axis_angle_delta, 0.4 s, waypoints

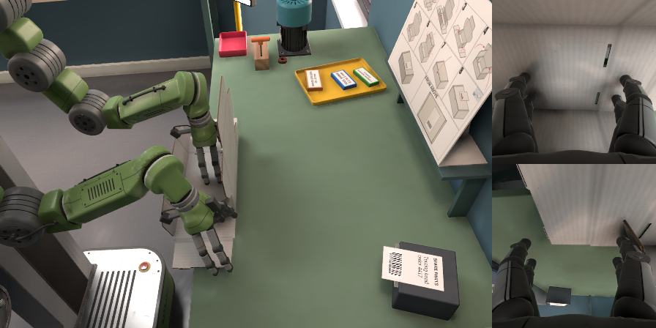R 545 -163 858, 40 -8 -91, 5 100 -6, 126, tips 19 -74 147, 18 73 147, -18 74 146, -18 -74 147. L 506 123 836, 12 -1 -99, 2 100 -1, 126, tips 19 77 145, 18 -74 146, -18 -74 147, -18 74 147. Base. Camera 653 -668 1633, -5 69 -72, 100 -1 -8

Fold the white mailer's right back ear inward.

right position: -2.9 4.7 0.1; rotation: -0.21 -0.95 0.24 0.9; thumb: 0.0 0.1 0.0; index: 0.0 0.0 -0.1; middle: 0.0 0.1 0.0; ring: 0.0 0.0 0.0
left position: -0.2 0.0 -1.4; rotation: 0.91 -0.36 0.20 0.4; gripper: 12.1; thumb: -0.1 -0.9 0.4; index: 0.0 0.0 0.0; middle: 0.0 0.0 0.0; ring: 0.0 0.0 0.0
base: 0.0 0.0 0.0
